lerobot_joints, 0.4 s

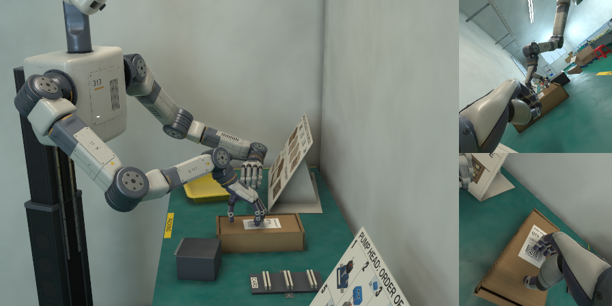R joints 46 2 -74 79 20 -71 48, 518 125 82, -7 -5 -100, 91 41 -9, 64, tips 15 9 124, 21 85 125, 4 90 125, -13 85 122, -27 87 109. L joints 8 44 -10 61 130 -88 -109, 443 333 92, 16 -69 -71, -16 69 -71, 0, tips 15 -43 123, 21 -54 125, 4 -49 125, -13 -51 121, -27 -53 109. Torso joints 816. Base. Camera 1121 -1428 846, -37 88 -31, 92 38 -2
{"right_j1.pos": 46.1, "right_j2.pos": 1.9, "right_j3.pos": -73.7, "right_j4.pos": 79.3, "right_j5.pos": 20.4, "right_j6.pos": -71.1, "right_j7.pos": 48.4, "right_grip.pos": 66, "right_thumb_x.pos": 15.1, "right_thumb_y.pos": 8.8, "right_thumb_z.pos": 124.3, "right_index_x.pos": 21.0, "right_index_y.pos": 84.9, "right_index_z.pos": 124.9, "right_middle_x.pos": 4.0, "right_middle_y.pos": 90.2, "right_middle_z.pos": 124.8, "right_ring_x.pos": -12.7, "right_ring_y.pos": 84.9, "right_ring_z.pos": 121.9, "right_little_x.pos": -27.2, "right_little_y.pos": 86.6, "right_little_z.pos": 108.9, "left_j1.pos": 8.1, "left_j2.pos": 43.9, "left_j3.pos": -10.3, "left_j4.pos": 61.0, "left_j5.pos": 130.2, "left_j6.pos": -87.9, "left_j7.pos": -109.2, "left_grip.pos": 0, "left_thumb_x.pos": 14.7, "left_thumb_y.pos": -43.3, "left_thumb_z.pos": 123.2, "left_index_x.pos": 20.8, "left_index_y.pos": -53.5, "left_index_z.pos": 125.3, "left_middle_x.pos": 4.0, "left_middle_y.pos": -49.1, "left_middle_z.pos": 125.2, "left_ring_x.pos": -12.6, "left_ring_y.pos": -51.2, "left_ring_z.pos": 121.1, "left_little_x.pos": -27.4, "left_little_y.pos": -53.3, "left_little_z.pos": 109.4, "t1.pos": 816.0, "forward.pos": 0.0, "left.pos": 0.0, "turn_left.pos": 0.0}

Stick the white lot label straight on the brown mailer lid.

{"right_j1.pos": 43.8, "right_j2.pos": 4.8, "right_j3.pos": -74.4, "right_j4.pos": 86.1, "right_j5.pos": 18.8, "right_j6.pos": -74.3, "right_j7.pos": 50.4, "right_grip.pos": 63, "right_thumb_x.pos": 15.1, "right_thumb_y.pos": 8.2, "right_thumb_z.pos": 124.6, "right_index_x.pos": 21.2, "right_index_y.pos": 84.5, "right_index_z.pos": 124.8, "right_middle_x.pos": 4.1, "right_middle_y.pos": 83.9, "right_middle_z.pos": 125.7, "right_ring_x.pos": -12.7, "right_ring_y.pos": 85.1, "right_ring_z.pos": 121.9, "right_little_x.pos": -26.9, "right_little_y.pos": 86.0, "right_little_z.pos": 109.4, "left_j1.pos": 8.2, "left_j2.pos": 43.9, "left_j3.pos": -10.3, "left_j4.pos": 61.0, "left_j5.pos": 130.2, "left_j6.pos": -87.9, "left_j7.pos": -109.2, "left_grip.pos": 0, "left_thumb_x.pos": 14.7, "left_thumb_y.pos": -44.8, "left_thumb_z.pos": 122.8, "left_index_x.pos": 21.3, "left_index_y.pos": -51.5, "left_index_z.pos": 124.9, "left_middle_x.pos": 4.1, "left_middle_y.pos": -48.6, "left_middle_z.pos": 125.0, "left_ring_x.pos": -12.5, "left_ring_y.pos": -51.3, "left_ring_z.pos": 121.1, "left_little_x.pos": -27.2, "left_little_y.pos": -53.0, "left_little_z.pos": 108.5, "t1.pos": 816.0, "forward.pos": 0.1, "left.pos": -0.1, "turn_left.pos": 0.0}
